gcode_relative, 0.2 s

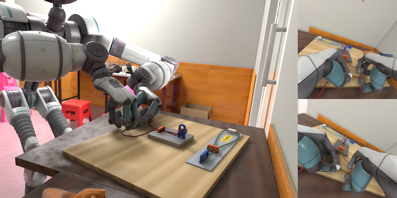R 735 -90 802, 10 -1 -99, 99 -4 10, 11, tips 24 36 133, 26 80 136, 9 54 93. L 729 -23 812, 17 -81 -55, -98 -21 0, 0, tips 20 -45 152, 24 -73 154, 9 -56 78. Base. Camera 1256 -577 1078, -63 74 -24, 75 66 6

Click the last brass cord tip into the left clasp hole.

T1 G91 G1 X0.6 Y-3.1 Z14.1 A1.0 B0.4 C0.5 S11.0
